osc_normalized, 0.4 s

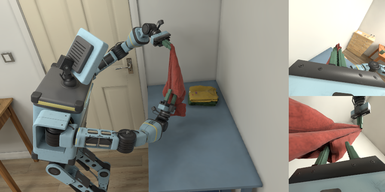R 630 121 310, 43 57 70, -57 -42 70, 53. L 636 180 578, 54 -79 -28, -82 -57 0, 3. Base. Camera 556 -1100 1157, -7 82 -57, 99 1 -11

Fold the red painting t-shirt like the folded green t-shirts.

[-0.004, 0.011, -0.001, -0.014, -0.001, 0.000, 0.29, 0.000, 0.000, 0.000, 0.000, 0.000, 0.000, 1.00, 0.000, 0.000, 0.000]
